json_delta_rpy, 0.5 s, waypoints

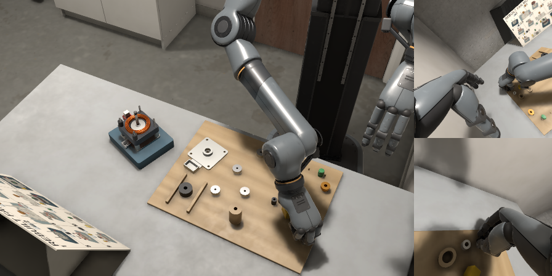R 634 -54 30, -1 0 -100, 80 60 0, 4, tips 16 37 123, 25 59 125, 6 56 124, -13 40 59. L 522 61 316, 0 0 -100, -93 36 0, 96, tips 17 13 122, 29 -106 123, 6 -107 125, -18 -107 121. Base. Camera 1204 -129 1038, -62 -16 -77, -22 98 -3

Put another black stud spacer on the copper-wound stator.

{"right": {"position": {"x": -7.6, "y": -11.9, "z": 25.0}, "rotation": {"roll": -0.1, "pitch": 0.1, "yaw": -0.3}, "grip": 0.00, "thumb": {"thumb_x": 1.0, "thumb_y": 9.5, "thumb_z": -3.0}, "index": {"index_x": 0.0, "index_y": -5.5, "index_z": -1.8}, "middle": {"middle_x": 0.0, "middle_y": -3.3, "middle_z": -1.4}, "ring": {"ring_x": -0.1, "ring_y": 2.4, "ring_z": -2.1}}, "left": {"position": {"x": -0.2, "y": -0.6, "z": 0.3}}, "base": {"forward": 0.3, "left": 0.0, "turn_left": 0.0}}
